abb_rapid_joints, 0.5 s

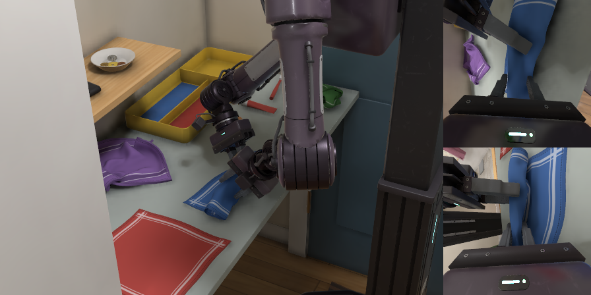R joints 22 -8 12 26 -79 -79 -9, 295 -15 32, -60 43 -68, 75 -1 -66, 19. L joints -16 24 -63 90 41 -24 -59, 295 53 37, 67 -14 -73, -74 1 -68, 42. Torso joints 886. Base. Camera -323 1167 995, 42 -72 -55, -88 -48 -3
T_ROB_R: MoveAbsJ [22.1,-7.6,11.8,25.8,-79.2,-78.6,-8.9], vmax, fine, tool0;
T_ROB_R: g_MoveTo 18.6;
T_ROB_L: MoveAbsJ [-16.3,23.9,-62.9,89.8,41.4,-24.1,-59.4], vmax, fine, tool0;
T_ROB_L: g_MoveTo 41.9;
Set_torso [885.9];
Set_base [0.0,0.0,0.0];

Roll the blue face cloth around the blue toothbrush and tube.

T_ROB_R: MoveAbsJ [22.3,-7.6,11.9,24.8,-79.4,-78.8,-9.2], vmax, fine, tool0;
T_ROB_R: g_MoveTo 15.7;
T_ROB_L: MoveAbsJ [-16.2,23.6,-62.9,89.4,41.7,-23.6,-59.3], vmax, fine, tool0;
T_ROB_L: g_MoveTo 34.9;
Set_base [-0.1,-0.1,0.0];
